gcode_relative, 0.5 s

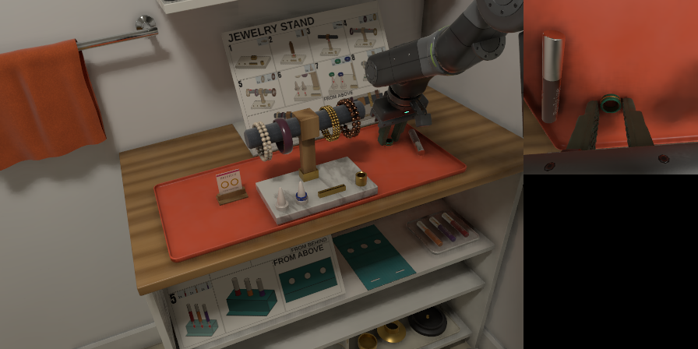R 623 214 21, 30 15 -94, -45 89 0, 26. Base. Camera -316 320 569, 81 18 -56, 15 -98 -11

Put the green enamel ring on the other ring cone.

G91 G1 X-15.3 Y-2.9 Z27.1 A-0.1 B0.1 C1.5 S11.7
